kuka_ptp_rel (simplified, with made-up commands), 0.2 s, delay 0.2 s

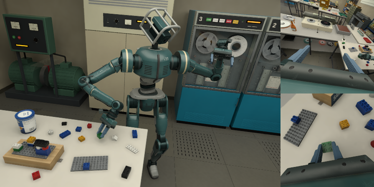R joints 19 64 -50 119 -162 92 109, 386 -402 58, 32 -53 -79, -85 -52 1, 30. L joints 3 69 63 129 -74 90 10, 330 356 513, 80 -42 -43, -45 -89 3, 110. Torso joints 452. Base. Camera 1333 -388 818, -87 20 -44, 19 98 7

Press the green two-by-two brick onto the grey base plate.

R: PTP_REL {A1 2.11, A2 -0.28, A3 -0.53, A4 -2.93, A5 0.74, A6 -6.53, A7 -8.00}
R: GRIP(0.2)
